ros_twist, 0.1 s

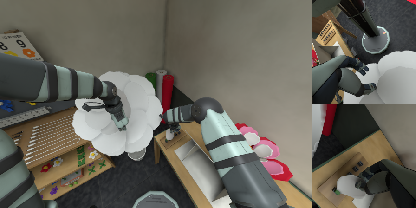R 535 -102 144, -17 23 -96, 56 -78 -29, 0, tips 13 31 105, 20 42 105, 5 42 105, -9 34 54. L 421 195 397, 39 32 -86, 62 60 51, 31, tips 13 -18 104, 20 -61 106, 5 -61 105, -8 -34 55. Base. Camera 137 3 825, 71 2 -71, 3 -100 0

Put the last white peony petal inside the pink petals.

right_twist: {linear: {x: 0.003, y: 0.005, z: 0.012}, angular: {x: 0.00, y: 0.00, z: 0.00}}
right_gripper: {position: 0.000}
right_thumb: {thumb_x: 0.000, thumb_y: 0.000, thumb_z: 0.000}
right_index: {index_x: 0.000, index_y: 0.000, index_z: 0.000}
right_middle: {middle_x: 0.000, middle_y: 0.000, middle_z: 0.000}
right_ring: {ring_x: 0.000, ring_y: 0.000, ring_z: 0.000}
left_twist: {linear: {x: 0.000, y: 0.000, z: 0.000}, angular: {x: 0.00, y: 0.00, z: 0.00}}
left_gripper: {position: 0.031}
left_thumb: {thumb_x: 0.000, thumb_y: 0.000, thumb_z: 0.000}
left_index: {index_x: 0.000, index_y: 0.000, index_z: 0.000}
left_middle: {middle_x: 0.000, middle_y: 0.000, middle_z: 0.000}
left_ring: {ring_x: 0.000, ring_y: 0.000, ring_z: 0.000}
cmd_vel: {linear: {x: 0.000, y: 0.000}, angular: {z: 0.00}}
